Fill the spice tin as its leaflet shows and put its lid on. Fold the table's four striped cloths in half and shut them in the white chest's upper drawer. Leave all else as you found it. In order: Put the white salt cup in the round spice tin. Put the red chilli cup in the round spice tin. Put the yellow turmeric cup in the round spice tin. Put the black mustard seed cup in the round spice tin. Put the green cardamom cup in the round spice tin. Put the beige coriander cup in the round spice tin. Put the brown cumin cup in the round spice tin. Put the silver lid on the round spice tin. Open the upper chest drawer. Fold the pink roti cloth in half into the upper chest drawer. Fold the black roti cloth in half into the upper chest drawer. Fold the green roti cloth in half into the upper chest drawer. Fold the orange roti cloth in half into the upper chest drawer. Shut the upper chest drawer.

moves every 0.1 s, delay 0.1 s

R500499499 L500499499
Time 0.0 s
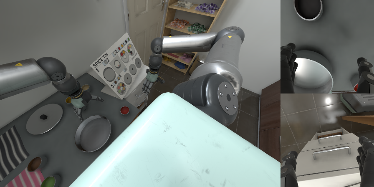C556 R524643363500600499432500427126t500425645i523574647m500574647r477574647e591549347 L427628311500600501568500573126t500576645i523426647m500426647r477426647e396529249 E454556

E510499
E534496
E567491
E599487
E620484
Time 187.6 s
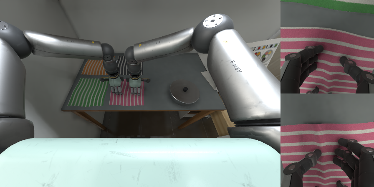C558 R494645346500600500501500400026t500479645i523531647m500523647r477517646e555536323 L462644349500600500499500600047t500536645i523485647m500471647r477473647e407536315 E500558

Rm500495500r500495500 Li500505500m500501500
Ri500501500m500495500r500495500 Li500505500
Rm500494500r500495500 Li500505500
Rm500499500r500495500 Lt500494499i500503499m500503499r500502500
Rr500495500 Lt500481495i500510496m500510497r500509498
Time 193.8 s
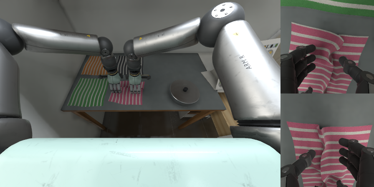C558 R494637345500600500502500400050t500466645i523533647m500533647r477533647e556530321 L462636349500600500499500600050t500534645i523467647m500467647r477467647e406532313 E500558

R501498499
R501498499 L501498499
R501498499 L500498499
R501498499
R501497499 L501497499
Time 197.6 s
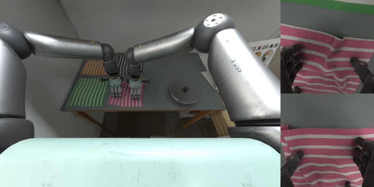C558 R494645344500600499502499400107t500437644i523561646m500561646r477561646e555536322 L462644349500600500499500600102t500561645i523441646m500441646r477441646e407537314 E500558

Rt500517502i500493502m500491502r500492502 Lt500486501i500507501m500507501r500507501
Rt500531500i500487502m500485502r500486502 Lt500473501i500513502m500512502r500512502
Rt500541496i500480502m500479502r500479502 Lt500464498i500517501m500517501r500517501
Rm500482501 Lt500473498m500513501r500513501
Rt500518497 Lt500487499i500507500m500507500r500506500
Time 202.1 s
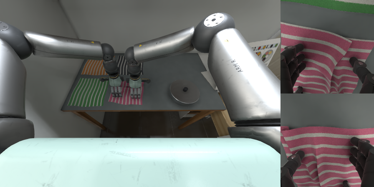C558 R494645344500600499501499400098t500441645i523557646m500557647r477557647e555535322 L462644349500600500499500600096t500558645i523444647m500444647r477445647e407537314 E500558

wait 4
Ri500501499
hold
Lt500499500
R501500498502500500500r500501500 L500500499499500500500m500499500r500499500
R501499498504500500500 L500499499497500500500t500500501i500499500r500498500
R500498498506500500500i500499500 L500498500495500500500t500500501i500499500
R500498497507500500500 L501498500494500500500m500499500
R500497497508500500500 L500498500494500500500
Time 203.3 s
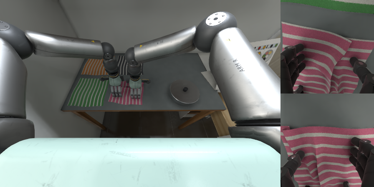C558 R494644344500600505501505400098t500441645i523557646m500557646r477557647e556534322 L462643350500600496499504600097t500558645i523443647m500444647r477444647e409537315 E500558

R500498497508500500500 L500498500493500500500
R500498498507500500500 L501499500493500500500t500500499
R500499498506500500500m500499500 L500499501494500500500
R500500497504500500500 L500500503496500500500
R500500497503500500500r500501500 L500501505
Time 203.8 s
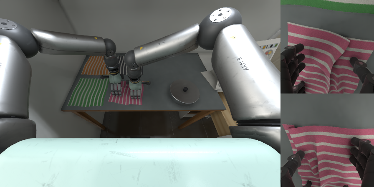C558 R494643344500599516501516401098t500441645i523557646m500557646r477557647e557532322 L462642350501599486499514599097t500558645i523443647m500443647r477443647e412537317 E500558

R500501497 L500501506t500501500
R500501496 L499501507t500503500
R500501496i500501501m500500501 L499501508t500504500
R500501496 L499501507t500505500
R500501496m500502500r500504499 L499501507t500507500
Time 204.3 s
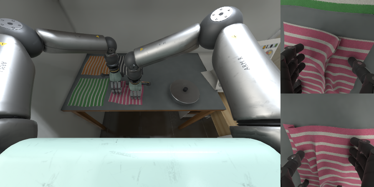C558 R494643343500599517501517401095t500441645i523555647m500554647r477556647e557532322 L461642355501599485499515599094t500555645i523443647m500443647r477443647e414537318 E500558

R500502496i500503500m500503500 L499501507t500507500
R500502495i500504500m500505500r500501500 L499501508t500507500
R500502495i500506499r500499500 L499502508t500507500
R500502495m500507499 L499502508t500507499
Ri500508499m500508499 L499502506t500508499
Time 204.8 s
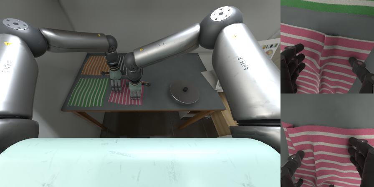C558 R494643342500599517501517402093t500441645i523554647m500552648r477558646e556532322 L461642358501599486499514599095t500556646i523443647m500443647r477443647e417537319 E500558

R500502496m500510498 L499502504t500509499
Ri500507499m500510498
Rm500510498 Lt500509498
Rm500507499 Lt500509498
Ri500508499
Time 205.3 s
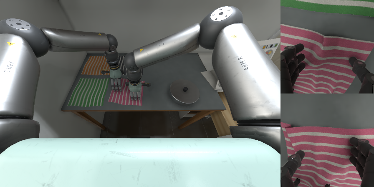C558 R494643341500599517501517402101t500441645i523555647m500560646r477557646e556532322 L461642360501599486499514599097t500558645i523443647m500443647r477443647e417537319 E500558

Rm500502500
Ri500509499m500501500
Rm500500501
Ri500509499
R501500498i500509499m500499501 L500500500e508498502
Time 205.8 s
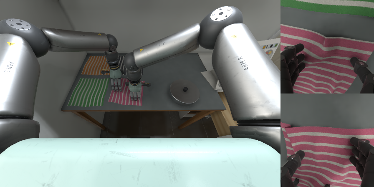C558 R494643341500599517501517401101t500441645i523557647m500560646r477557646e556532322 L461642360501599486499514599099t500560645i523443647m500443647r477443647e417538319 E500558

R501497498m500499500 L500497500t500505499e508498502
R501493498m500498500 L500493500e505497501
R500489499i500498500 L500488499499500500500t500498501
R500488499i500494501m500498500 L500488498t500495501
R501491498i500494501 L501490498
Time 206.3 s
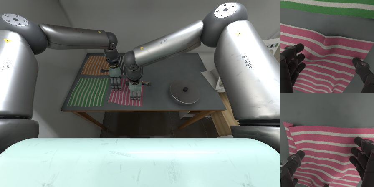C558 R494639341500598518501518402099t500441645i523561646m500558647r477557646e557529321 L461638360501599484499516599102t500563644i523443647m500443647r477443647e418534318 E500558

R501494499
Ri500498500 L500498499t500498500
L500499499
Ri500499500 Lt500499500
Rr500498501
Rt500503500i500497500m500496500r500495501 Lt500496500i500503500m500503500r500504500
R500499500499500500500t500507500i500493500m500493500r500491500 L501499498501500500500t500493500i500507500m500507500r500507500
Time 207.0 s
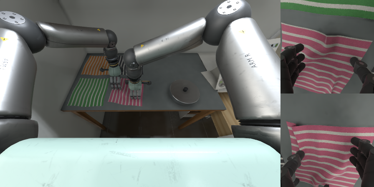C558 R494637341500598518501518402099t500441645i523557647m500557647r477556646e558529321 L460637360500599484499516599098t500559645i523443647m500444647r477443647e418533318 E500558

R500499501498501500500t500510500i500490500m500490500r500489500 L502498497502501500500t500490500i500510500m500510500r500510500
R500498502497501500500t500510500i500489500m500489500r500489500 L502498495503501500500t500490500i500511500m500511500r500511500
R501497504497502500500t500508500i500488500m500488500r500489500 L502497494503501500500t500492500i500512500m500512500r500512500
R501497504497502500500t500506500i500488500m500488500r500488500 L502497494503502500500t500494500i500512500m500512500r500512500
R501498504497502500500t500506500i500490500m500490500r500495500 L502497494503502500500t500494500i500510500m500505500r500505500
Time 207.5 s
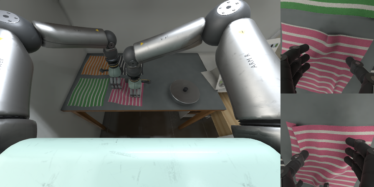C558 R494637342500599513499513401073t500452645i523543647m500543647r477541647e558529321 L461636358500599488501512599073t500548645i523457647m500458647r477458647e415532317 E500558

R501498504497502500500t500507500i500495500m500495500r500495500 L502498494503502500500t500493500i500505500m500505500r500505500
R501498504496502501500t500508500i500496500m500497500 L502498494503502500500t500492500i500503500m500504500r500504500
R501497504496502501500t500501500i500499500m500499500r500499500 L502497494503502500500t500499500i500501500m500501500r500501500
R501497505497502500500t500509499i500493499m500493499r500494499 L503497494503502500500t500491499i500507499m500506499r500506499
R501498504497501500500t500502500i500499500m500499500r500499500 L502497494504502500500t500499500i500501500m500501500r500501500
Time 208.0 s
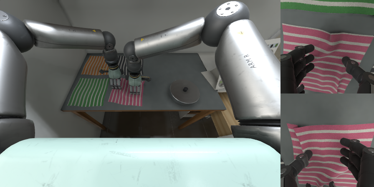C558 R494636345500600506495506400059t500459645i523535647m500535647r477535647e557530321 L462635355500600494504506600060t500541645i523465647m500464647r477464647e412531315 E500558

R501498504496501500500t500505500e496501500 L502497494504501500500t500495500m500501500
R501498504496502500500e495498499 L502497494503501500500t500489499i500503500m500505500r500505500
R501498503e496500500 L502498495502501500500t500498500i500499500m500499500r500499500
R501498501499501500500 L501499496501501500500m500499500r500499500
R501499500 L501499498501501500500
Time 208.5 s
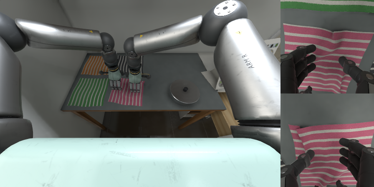C558 R494635347500600500493500400053t500464645i523534647m500534647r477534647e556530321 L463634353500600500507500600050t500534644i523467647m500467647r477467646e409530314 E500558

hold
hold
hold
R501500499 L500501499
R500503499 L500503499
R500508498499501500500 L499508498
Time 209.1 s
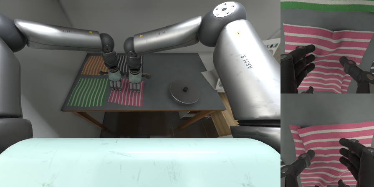C558 R494636347500600500493500400053t500464645i523534647m500534647r477534647e556530321 L463635353500600500508500600052t500536645i523466647m500466647r477466646e409530314 E500558

R500512497 L498511498499501500500
R501513497 L498512498
R501512498500501500500 L499512498500501500500
R501510498 L500510498
R501508498 L500507499
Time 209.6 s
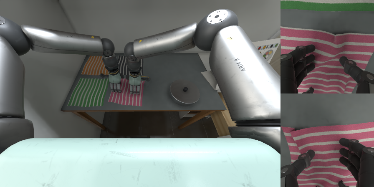C558 R494643346501600499491499400053t500464645i523534647m500534647r477534647e555535322 L462642352500600499509501600052t500536645i523466647m500466647r477466646e409534315 E500558

R500506499 L500505499
R500505499 L501505499
R501503499 L501504499
R501502499
R501501499
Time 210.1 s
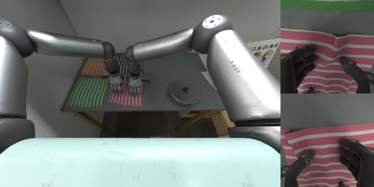C558 R494645346500600499491499400053t500464645i523534647m500534647r477534647e554537322 L462644353500600500509500600052t500536644i523466646m500466647r477466646e409536315 E500558

hold
Lt500501501i500499500
Ri500501500
Rt500502500i500498500m500498500r500499500 Lt500499500i500501500m500502500r500502500
Rt500505500i500495500m500495500r500495500 Lt500495500i500505500m500505500r500505500
Rt500509500i500491500m500491500r500491500 Lt500492500i500509500m500508500r500508500
Rt500511500i500488500m500489500r500489500 Lt500489500i500512500m500511500r500511500
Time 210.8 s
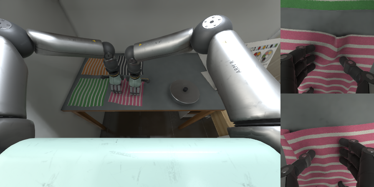C558 R494645346500600498491499400047t500467645i523531647m500532647r477532647e554537323 L462644353500600500509500600048t500534645i523469647m500469647r477469647e409536315 E500558

Rt500512500i500488500m500488500r500488500 Lt500488500i500512500m500512500r500512500
Rt500512500i500488500m500488500r500500499 Lt500488500i500512500m500512500r500512500
Rt500503500i500499500m500499500r500498500 Lt500487500i500505500m500511500r500507500
Rt500513496i500493498m500494498r500490498 Li500505500m500506500r500505500
Rt500524489i500487495m500488495r500482496 L500502497t500493499i500504500m500504500r500504500
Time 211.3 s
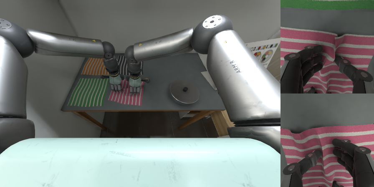C558 R494645347500600499491499400022t500480645i523519646m500520646r477529647e554537322 L462644353500600500509500600021t500523646i523482647m500484647r477483647e409536315 E500558

Rt500531483i500482493m500482494r500477494 Li500501500m500501500r500501500
Rt500524486i500485495m500485495r500482495 Lt500485495i500506498m500507498r500507498
Rt500516492i500490497m500488496r500489497 Lt500474488i500511495m500513495r500512495
Rt500508497m500487496 Lt500470484i500515494m500516493r500515494
Rt500505500i500499501m500489497r500499501 Lt500481490i500511496m500512495r500511496
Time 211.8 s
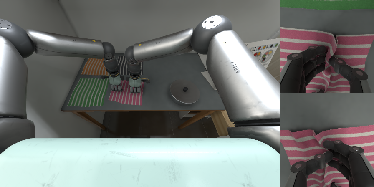C558 R494645346500600499491499400000t500503636i523500640m500512645r477504641e554537322 L462644353500600500509500600000t500506640i523496642m500490645r477494643e409536315 E500558

Rt500501501i500502502m500490497r500502502 Lt500491496i500503500m500509497r500504499
Rt500497503i500505503m500493498r500504503 Lt500497500i500497503m500507499r500500501
Rt500494504i500505503m500494499r500505503 Lt500500501i500494503m500505499r500498501
Rt500492505i500505503m500496499 Lt500502502i500494503m500504500r500498502
Rt500492506i500504503m500496500r500504502 Lt500503502m500503500
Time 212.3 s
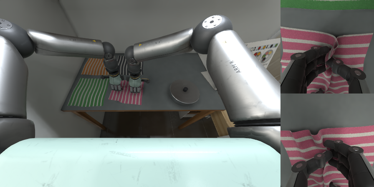C558 R494645346500600499491499400000t500501638i523505644m500511646r477509644e554537323 L462644353500600499509501600000t500507641i523493644m500490646r477493645e409536315 E500558

Rt500491505m500497499 Lt500504502i500497501r500498501
Rt500492505r500503501 Lt500503502i500498501m500502500
Rt500492505 Lt500503502m500501500r500499501
Rt500495503m500498500 Lr500499501
Ri500501501 Lt500502501
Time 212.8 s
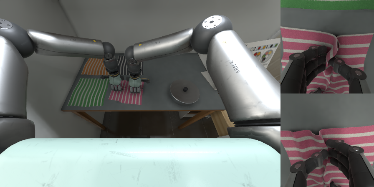C558 R494645347500600499491499400000t500492644i523508646m500510646r477513646e554537323 L462644353500600499509501600003t500511644i523490646m500491646r477491646e409536315 E500558

Rr500501501
Rt500498501
hold
hold
Lt500502501
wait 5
Lt500494499i500502501m500507497r500501501
Lt500489498
Lt500485497
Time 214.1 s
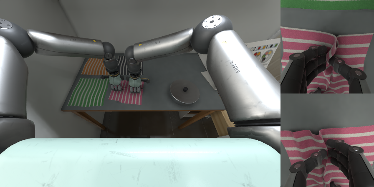C558 R494645347500600499491499400002t500491644i523508646m500510647r477513646e554537323 L462644353500600499509501600000t500510644i523491646m500492645r477491646e409536315 E500558

Lt500493498
Lt500497498
hold
Lt500498499
Lt500498499
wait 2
Rt500503499m500493496r500495500
hold
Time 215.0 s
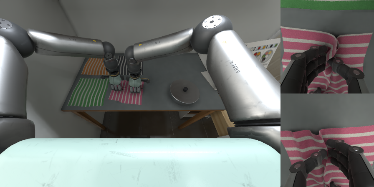C558 R494645347500600499491499400000t500491644i523508646m500509646r477513646e554537323 L461644353500600499509501600000t500509644i523491647m500491646r477491647e409536316 E500558

Rm500494497
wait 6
L501501500
R501499500 L501500500
R501497500 L501497500
R500493500 L500494500
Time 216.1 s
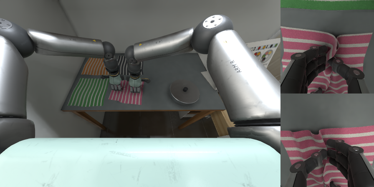C558 R494644346500600499491499400000t500491644i523508647m500506644r477509646e555536322 L462643353500600499509501600000t500509644i523492647m500491646r477492647e409535315 E500558

R500490499 L500491499
R501490498 L501489498
R501490498 L501489498
R501490499 L501490499
R501490499 L500491500
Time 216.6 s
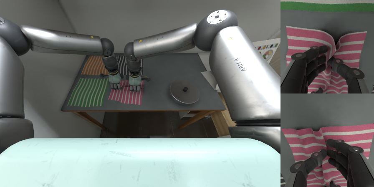C558 R494640346500600499491499400000t500491644i523508647m500506644r477508646e555533322 L462639352500600499509501600000t500509644i523492647m500491646r477492647e408533314 E500558

R501491499 L500491499
R501491499 L501491499
R501491499 L501491499
R500494499 L501493499
R500497499
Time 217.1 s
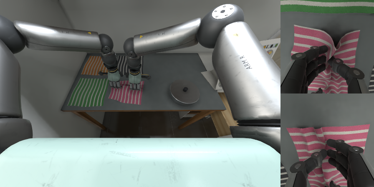C558 R494636346500600499491499400000t500491644i523508647m500506644r477508646e556531321 L461634353500600499509501600000t500509644i523492647m500491646r477492647e408531313 E500558

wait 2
L501499499
hold
Rt500496501i500503500m500504502r500502500
Rt500493501i500506500m500508502r500506500
R501500499t500490501i500509500m500511502r500509500
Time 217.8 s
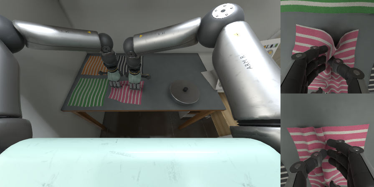C558 R494635346500600499491499400002t500489645i523510647m500509646r477510646e556531321 L462634353500600499509501600000t500509644i523492647m500491646r477492647e408530313 E500558

R501501499t500488500i500511500m500512501r500511500
R501502499t500487500i500512500m500512500r500512500
R500502498t500487500i500512500m500512500r500512500
R500502498t500487500i500512500m500512500r500512500
R500501498499499500500t500488500i500511500m500512500r500512500
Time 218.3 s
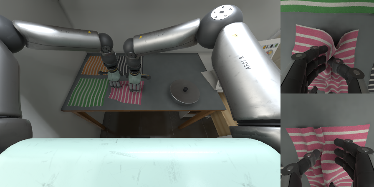C558 R494637346500600499491499400036t500472645i523526647m500526647r477526646e556532322 L462634353500600499509501600000t500509644i523492647m500491646r477492647e408530313 E500558

R500501499i500508500m500508500r500508500
R500502499
R500502498
R500502498
R500502499
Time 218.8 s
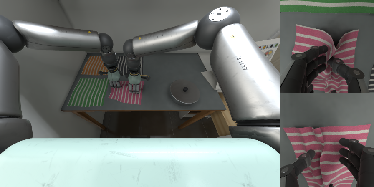C558 R493638346501600498492498400052t500464645i523534647m500534647r477534646e555532322 L462634353500600499509501600000t500509644i523492647m500491646r477492647e408531313 E500558

R500502499
R500502498
R500502498500499501500
R500502499
R501503499499500500500
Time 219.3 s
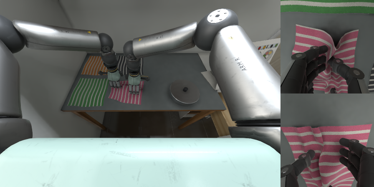C558 R493640346500600498493498400052t500464645i523534647m500534646r477534646e555534322 L462634353500600499509501600000t500509644i523492647m500491646r477492647e408531313 E500558

R501504499
R501505499
R501505499
R501506499
R501506499
